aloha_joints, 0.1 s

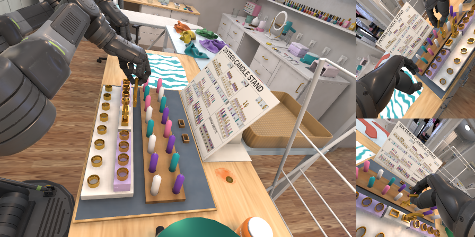R joints 121 14 -85 98 -114 92 -98, 520 29 202, 21 0 -98, 98 -1 21, 5, tips 15 35 125, 25 54 126, 6 56 125, -10 41 57, -21 41 52. L joints 114 63 -67 110 96 -89 25, 446 255 216, 0 0 -100, -91 42 0, 29, tips 15 -25 124, 23 -69 126, 7 -69 126, -10 -40 66, -21 -39 59. Torso joints 214. Base. Camera 492 -510 508, 26 74 -62, 96 -17 20
[1.987, 1.106, -1.163, 1.925, 1.668, -1.560, 0.444, 0.30, 0.015, -0.025, 0.124, 0.023, -0.069, 0.126, 0.007, -0.069, 0.126, -0.010, -0.040, 0.066, -0.021, -0.039, 0.059, 2.113, 0.248, -1.476, 1.703, -1.991, 1.608, -1.708, 0.05, 0.015, 0.035, 0.125, 0.025, 0.054, 0.126, 0.006, 0.056, 0.125, -0.010, 0.041, 0.057, -0.021, 0.041, 0.052, 0.214, 0.000, 0.000, 0.000]

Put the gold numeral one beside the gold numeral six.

[1.987, 1.104, -1.164, 1.924, 1.667, -1.560, 0.444, 0.30, 0.015, -0.024, 0.124, 0.023, -0.069, 0.126, 0.007, -0.069, 0.126, -0.010, -0.040, 0.066, -0.021, -0.039, 0.059, 2.116, 0.232, -1.474, 1.778, -1.986, 1.648, -1.627, 0.00, 0.017, 0.049, 0.121, 0.022, 0.047, 0.123, 0.006, 0.051, 0.123, -0.011, 0.042, 0.057, -0.021, 0.042, 0.051, 0.214, 0.000, 0.000, 0.000]
